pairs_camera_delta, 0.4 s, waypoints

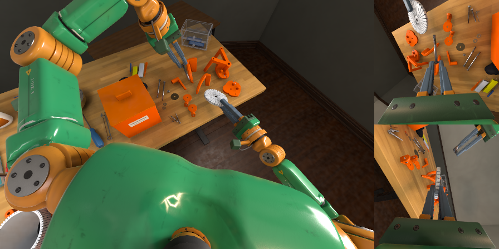R 133 -77 478, -50 -73 46, 23 -63 -74, 9. L -19 -214 440, 36 19 91, -87 42 26, 11. Camera 501, 0 -40 -92

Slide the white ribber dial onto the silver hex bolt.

R: position x=-34 y=-16 z=-32 rotation rx=-11.9 ry=-13.4 rz=-1.4 grip=-9 | L: position x=+51 y=-16 z=-10 rotation rx=+10.9 ry=+22.7 rz=+13.5 grip=-11
